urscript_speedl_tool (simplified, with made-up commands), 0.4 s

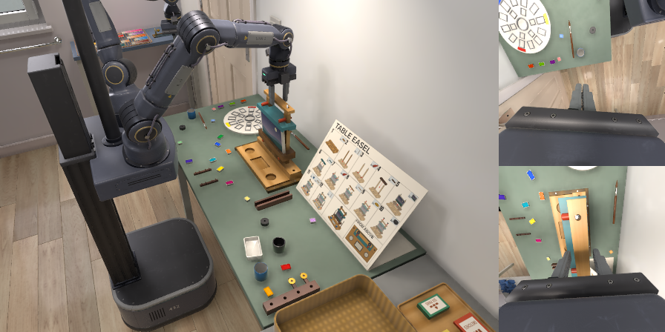R 82 631 1188, 0 100 0, 91 0 42, 42. L -332 584 1596, 1 100 0, -99 1 -16, 2. Base. Camera 911, -2 62 79, 100 4 0

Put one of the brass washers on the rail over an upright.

right: speedl(in_tool([-0.043, -0.019, -0.108, 0.00, 0.00, 0.00]), a=5)
right: rq_move(180)
left: speedl(in_tool([0.000, 0.000, 0.000, 0.00, 0.00, 0.00]), a=5)
left: rq_move(241)
set_base([0.000, 0.000, 0.000])
